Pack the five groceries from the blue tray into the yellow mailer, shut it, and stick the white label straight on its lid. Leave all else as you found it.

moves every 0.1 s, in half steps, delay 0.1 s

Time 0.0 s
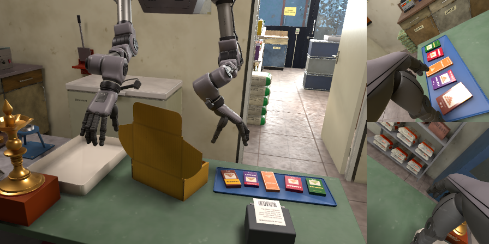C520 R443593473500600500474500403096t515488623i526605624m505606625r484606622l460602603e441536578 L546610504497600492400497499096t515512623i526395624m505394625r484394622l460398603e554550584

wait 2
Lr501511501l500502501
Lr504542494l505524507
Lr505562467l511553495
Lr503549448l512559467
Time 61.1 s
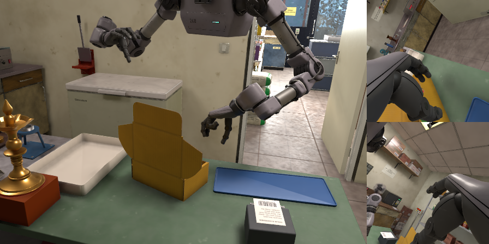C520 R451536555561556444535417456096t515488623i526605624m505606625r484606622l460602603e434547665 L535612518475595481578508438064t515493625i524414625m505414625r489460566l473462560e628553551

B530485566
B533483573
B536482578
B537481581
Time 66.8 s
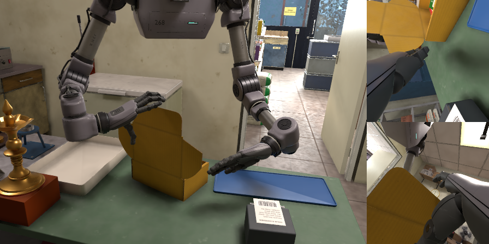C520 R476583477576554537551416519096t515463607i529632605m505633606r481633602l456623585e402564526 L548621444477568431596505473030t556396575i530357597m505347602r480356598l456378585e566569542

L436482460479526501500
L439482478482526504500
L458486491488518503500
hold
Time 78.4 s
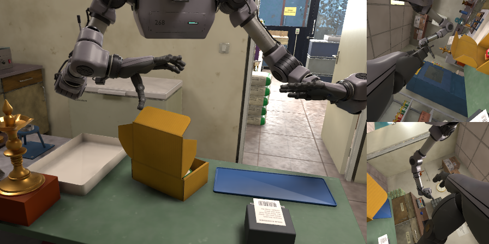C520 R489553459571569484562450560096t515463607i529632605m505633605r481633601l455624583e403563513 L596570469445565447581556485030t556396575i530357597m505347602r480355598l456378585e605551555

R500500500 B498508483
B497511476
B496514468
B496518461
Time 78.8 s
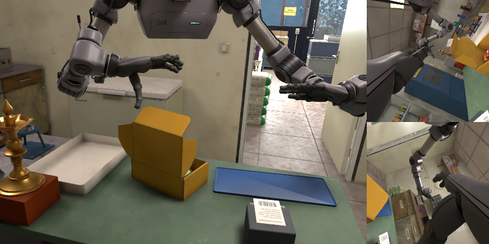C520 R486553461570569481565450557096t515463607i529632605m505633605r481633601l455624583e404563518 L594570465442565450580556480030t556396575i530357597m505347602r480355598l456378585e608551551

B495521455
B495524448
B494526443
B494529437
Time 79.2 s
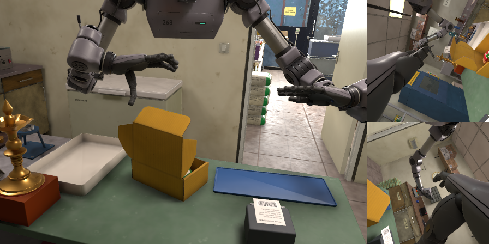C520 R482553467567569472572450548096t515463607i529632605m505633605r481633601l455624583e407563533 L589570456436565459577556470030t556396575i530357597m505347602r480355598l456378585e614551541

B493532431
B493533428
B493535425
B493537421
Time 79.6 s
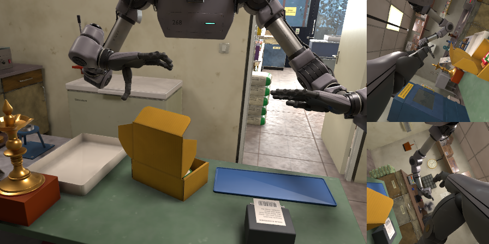C520 R476553476560569459580450532096t515463607i529632605m505633605r481633601l455624583e416563555 L580570444429565472569556455030t556396575i530357597m505347602r480355598l456378585e620551522

B492539416
B492540414
B492540414
B492541412
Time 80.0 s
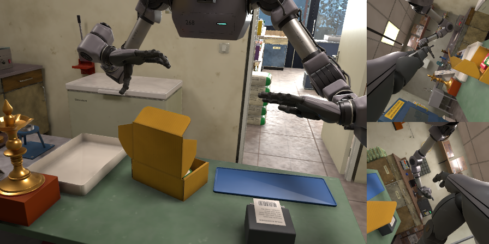C520 R473553488548569446586450512096t515463607i529632605m505633605r481633601l455624583e433563579 L566570433424565490556557440030t556396575i530357597m505347602r480355598l456378585e623551499

B492542409
B493542410
B493540412
B492541412
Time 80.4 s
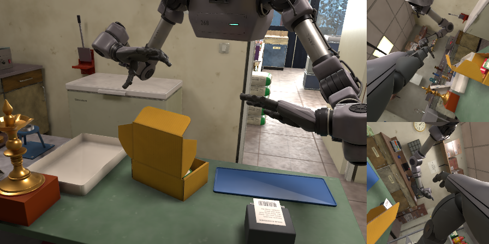C520 R472553501533569435586450490096t515463607i529632605m505633605r481633601l455624583e456563599 L548570425424565509539557427030t556396575i530357597m505347602r480355598l456378585e621551475

B492540414
B492539417
B493537420
B493535423
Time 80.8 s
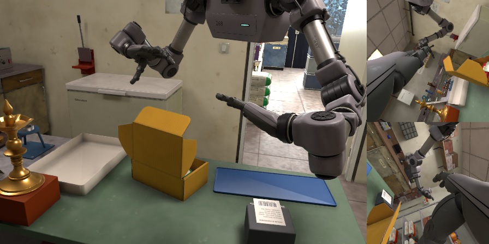C520 R474553514516569429581450470096t515463607i529632605m505633605r481633601l455624583e483563613 L529570421429565527521556420030t556396575i530357597m505347602r480355598l456378585e612551452

B493533429
B494530434
B494528439
B494526444
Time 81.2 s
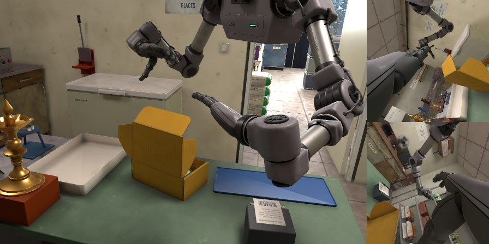C520 R479553524502569427573450454096t515463607i529632605m505633605r481633601l455624583e508563619 L514570422436565541504556418030t556396575i530357597m505347602r480355598l456378585e601551434

B495523450
B495520455
B496517462
B496514469
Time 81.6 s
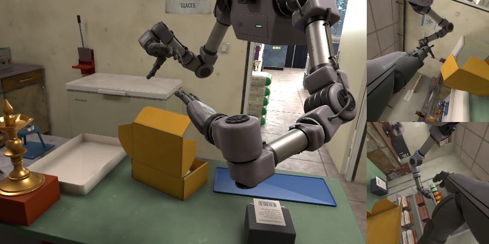C520 R483553530491569428566450444096t515463607i529632605m505633605r481633601l455624583e526563620 L503570424442565550492556418030t556396575i530357597m505347602r480355598l456378585e590551424

B497511477
B498507484
B499504491
hold
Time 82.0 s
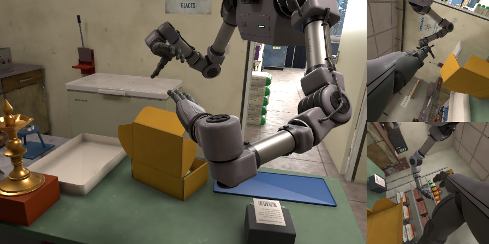C520 R485553533487569429562450440096t515463607i529632605m505633605r481633601l455624583e535563620 L499570426446565553487556418030t556396575i530357597m505347602r480355598l456378585e585551419

hold
hold
hold
R500504500 L500504500
R500514500e500514500 L500514500e500514500
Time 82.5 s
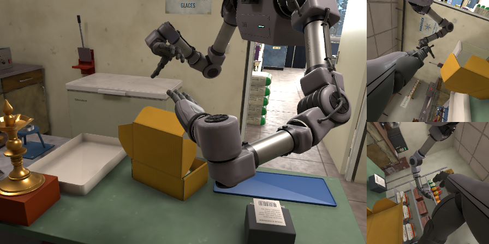C520 R485553533487569429562450440096t515463607i529632605m505633605r481633601l455624583e536563620 L498570426446565553487556418030t556396575i530357597m505347602r480355598l456378585e584551419

R500530500e500532500 L500530500e500532500
R500546500e502544499 L500546500e500544500
R500554500e507546497 L500554500e497546504
R500550500e505544497 L500550500e497544504
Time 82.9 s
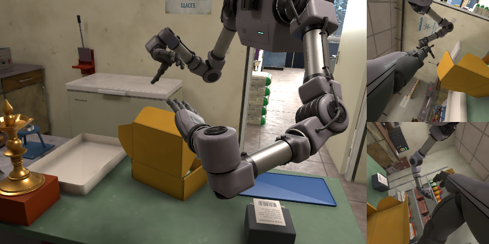C520 R485560533487569429562450440096t515463607i529632605m505633605r481633601l455624583e536568620 L498577426446565553487556418030t556396575i530357597m505347602r480355598l456378585e584556419

R500544500e502542499 L500544500e500542500
R500538500e498540501 L500538500e502540499
R500540500e498542501 L500540500e502542499
R500540500e498542501 L500540500e500542500
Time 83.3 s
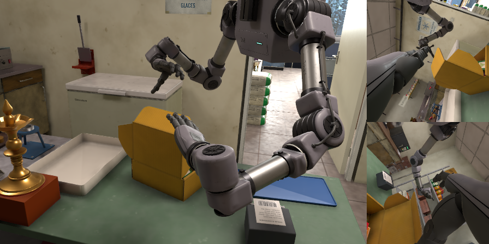C520 R485569533487569429562450440096t515463607i529632605m505633605r481633601l455624583e537577619 L498587426445565553487556418030t556396575i530357597m505347602r480355598l456378585e584565420

R500544500e500544500 L500542500e500544500
R500536500e496542502 L500536500e501542497
R500524500e494532505 L500524500e503534496
hold
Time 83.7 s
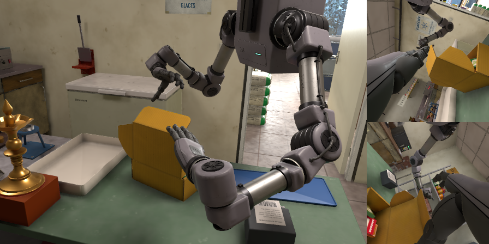C520 R485578533487569429562450440096t515463607i529632605m505633605r481633601l455624583e537586619 L498595426446565553487556418030t556396575i530357597m505347602r480355598l456378585e584574419

hold
hold
hold
hold
Lt503501500
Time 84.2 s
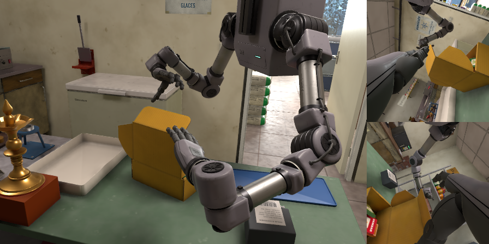C520 R485578533487569429562450440096t515463607i529632605m505633605r481633601l455624583e536588620 L498595426446565553487556418030t556396575i530357597m505347602r480355598l456378585e584576419

Lt522520510i500503502m500502502
Lt527556528i499506504m500508504r500502501l500499499
Lt503593540i499506504m500514504r501507504l500498498
Lt454610528i499507504m500512500r501509503l499498497
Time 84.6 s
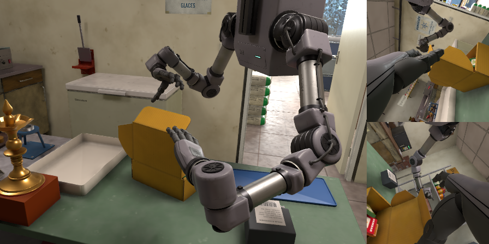C520 R485578533487569429562450440096t515463607i529632605m505633605r481633601l455624583e536588620 L498595426446565553487556418059t581431594i530362601m505353606r480357599l456378585e584576419

Lt436587506m500510499r501508501l499498497
Lt452550490m500506499
Lt483523488r500502500l500499500
Lt492510491
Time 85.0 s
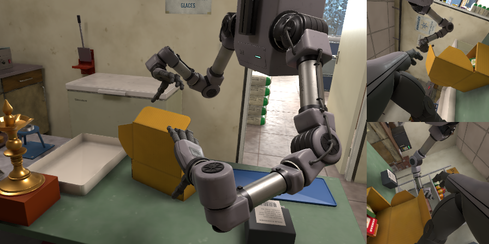C520 R485578533487569429562450440096t515463607i529632605m505633605r481633601l455624583e536588620 L498595426446565553487556418096t521532614i529368604m505366606r481367601l455375581e584576419

Lt495502496l500500501
Rt502500500 Lt496501498
Rt524516509i500503499m500502500r500501500
Rt556552508i501506497m500509501r500501501 Ll500499499
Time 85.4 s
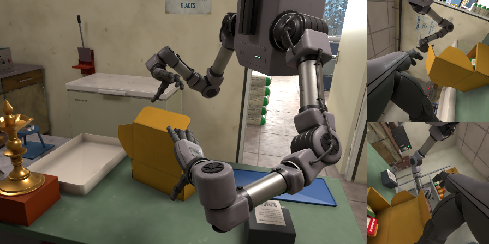C520 R485578533487569429562450440096t517463607i529632605m505633605r481633601l455624583e536588620 L498595426446565553487556418096t516537607i529368604m505367605r481367602l455375582e584576419

Rt563590489i501506496m500514499r499507499l500500499
Rt530609465i501506495m500514498r499508498
Rt489590461m500511495r499506498l500499501
Rt471552476i500503497m500504499l500499500
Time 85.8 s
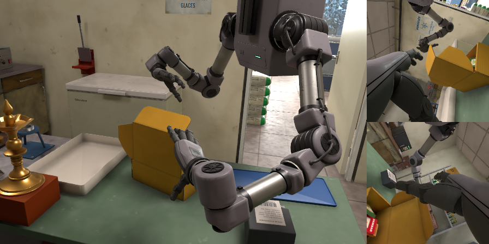C520 R485578533487569429562450440062t585569590i530641599m505651603r480641600l456622585e536588620 L498595426446565553487556418096t516538607i529368604m505367605r481367602l455375581e584576419

Ri500502498m500501500r500501500l500499500
Rt490506498r500502499l500499500
R490502498501500502500t495503499r500502498l500499500 L497500508501500497500
R464508495502500508500l499503496 L487502533507504492500
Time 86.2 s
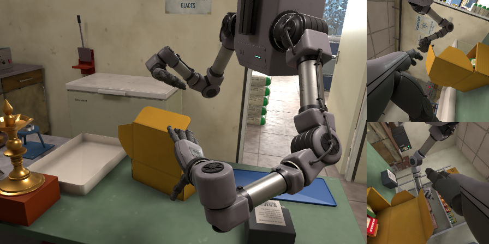C520 R485578533487569429562450440031t558603575i530643597m505653602r480644598l457619590e536588620 L498595426446565553487556418096t516538607i529368604m505367605r481367602l455375581e584576419

R433516490501502515500 L474504561515506484500
R407520487501502520500 L462504583519508480500
R397522485501502521500t501500500 L458504593520510477500
R394524482504502522500 L458504598522510476500
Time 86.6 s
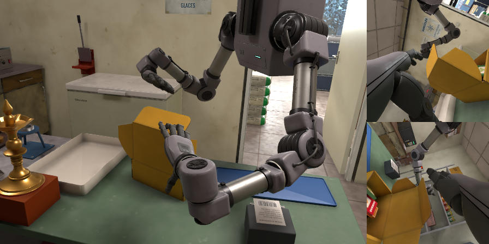C520 R470581531479567429567457439029t556604574i530643597m505653602r480644597l456620589e530589611 L493596439456565562491566425096t516538607i529368604m505367605r481367602l455375581e578580425

R396522481504502522500t499500500 L459504595522510476500
R394524478504502522500t497501500 L462504596522510476500
R392524474504504522500t496501500 L460504597520510477500
R397524470505504524500t499500500 L462504596519508475500
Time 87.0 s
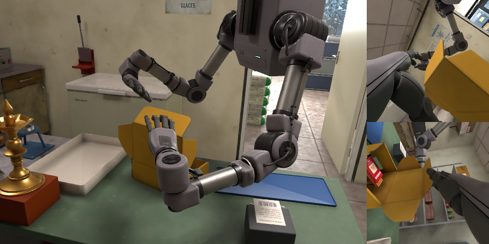C520 R448586527468565431572469438029t555604574i530643597m505653602r480644597l456620588e517588596 L486597460471561574498577436096t516538607i529368604m505367605r481367602l455375581e567586439

R399526466507504523500 L464504592519508475500
R400528462507504523500 L469502579517506481500
R405534459507504523500 L478500560512504488500
R420550454511502528500 L491500531505502493500
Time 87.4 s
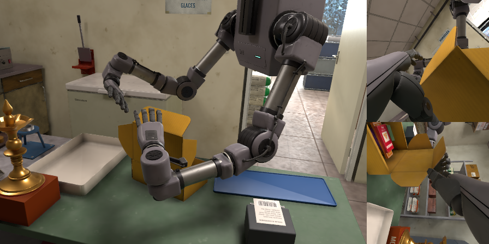C520 R427592520457561434575483436030t555604574i530643597m505653602r480644597l456620588e505581583 L479597478484554583507584446096t516538607i529368604m505367605r481367602l455375581e557589452

R446564457516502530500
R477566467516498528500 L501500497
R500558482513498523500
R506536495508498512500
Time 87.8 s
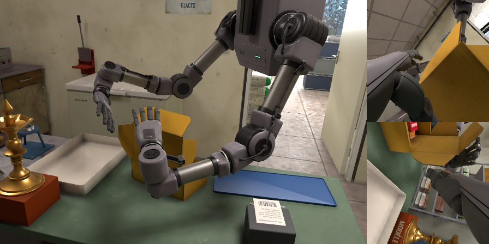C520 R417604512447558438577504437030t555604574i530643597m505653602r480644597l456620588e500576571 L479597480486553583509584447096t516538607i529368604m505367605r481367602l455375581e556589454

hold
R498500501
hold
hold
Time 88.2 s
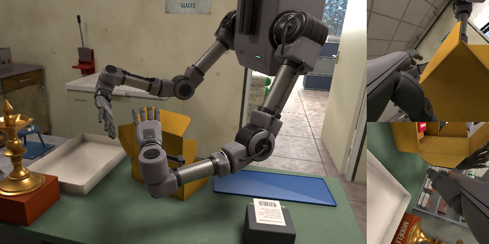C520 R418606512445558440577508437030t555604574i530643597m505653602r480644597l456620588e502577569 L479597480486553583509585447096t516538607i529368604m505367605r481367602l455375581e556589454

L500524500
L501546502
L506548508
L510536511
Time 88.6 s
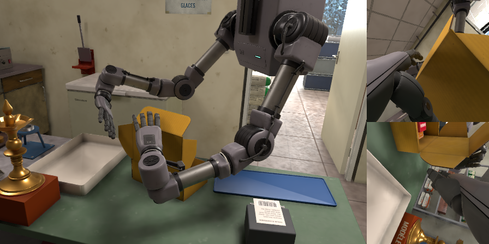C520 R418607512445558440577508437030t555604574i530643597m505653602r480644597l456620588e502577569 L479603481486553584509585448096t516538607i529368604m505367605r481367602l455375581e556589455

L510530511497502499500
L509532509
L505532506i500504503
L503532501i499505504
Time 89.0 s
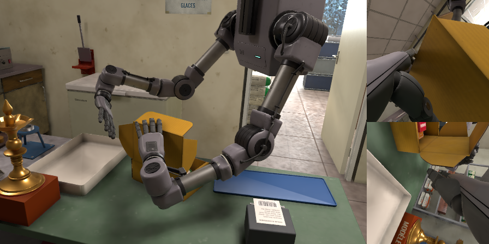C520 R418606512445558440577508437030t555604574i530643597m505653602r480644597l456620588e502577569 L480609483487554583509584447096t516538607i530364601m505365604r481367602l455375581e556589456

L502524499i499506505
Li499508507m500505503
Li499510508m500507504
Li499511509m500508505
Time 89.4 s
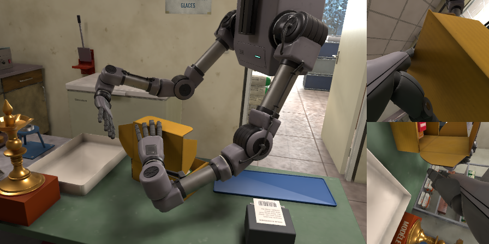C520 R417606512445558440577508437030t555604574i530643597m505653602r480644597l456620588e502577569 L480611482487553583508585447096t516538607i530362599m505362602r481366601l455375581e555589456

R506502504 Li499512510m500509506
R522506514 Li499513510m500510506r500502502
R540510528500502500500 Li498513511m500510506
R546508545l500499500 Li498513511m500511506
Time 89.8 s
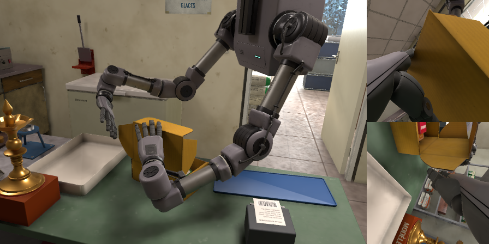C520 R420607513445558440577508437030t555604574i530643597m505653602r480644597l456621588e504578570 L480610482487554583508584447096t516538607i529365601m505363603r481366601l455375581e555589456

R546506558 Li498513510m500511506r500502501
R550504558 Li498514510m500511506r500502501
R560504547l499504495 Lm500511506
R567502530 Lm500512505
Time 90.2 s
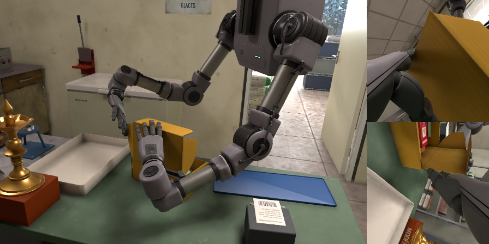C520 R429608524444557440576508436029t555604574i530642598m505653602r480644597l457618591e513586579 L480610482487553584508585447096t516538607i529367603m505365604r481367602l455375581e555589456

R569502514l499504495 Li498513510
R565502498500498500500i500502498
R561504489i500502498 L507518505
R548514499 L519512517489498496500m500511505
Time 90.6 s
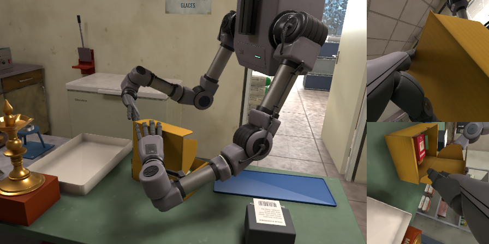C520 R442608526444557440576508436028t555604574i530643597m505651605r480644597l456620588e525592584 L480610482487553584507585447096t516538607i529368604m505366605r481368602l455375581e555589456

R535522517 L533506531480498496500m500511505
R524528526i500499501m500503496 L541504536472498493500m500511505
R518528524 L539504530468498493500r500500501
R513526518m500504495 L533504522465498492500i499506504r500500501
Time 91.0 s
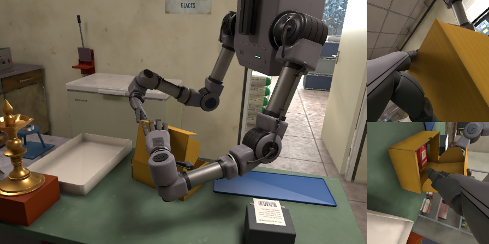C520 R449613529444558440577508436029t555604574i530643597m505651604r480644597l456620588e532595587 L486610487488565575510576436096t516538607i528374610m505369606r481368602l455375581e563592458

R512528516 L531506518463498493500i500503501m500508503r500500501
R510528515 L530508517463500493500i500501500m500507503r500501500
R507526514m500503496 L530510517463500493500i500499499m500506503
R496518515 L528512517463500493500i500498498m500506503
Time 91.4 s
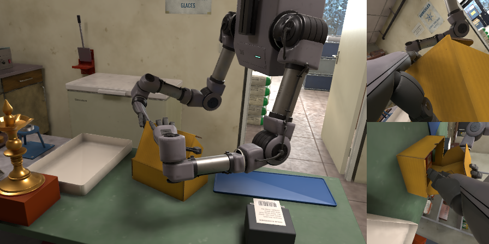C520 R451618532444558440577508436029t555604574i530643597m505653602r480644597l456620588e535595591 L492611491490582557513558419096t516538607i528375610m505369606r481366601l455375581e570595460

R484510519 L527516518463500493500i500497497r500503502
R475504521m500502498 L524520517465500492500i501496497m500506503
R472500520m500501500 L520520515467500491500i501495497m500506503
R480500514m500499502 L513516509477498493500r500504503
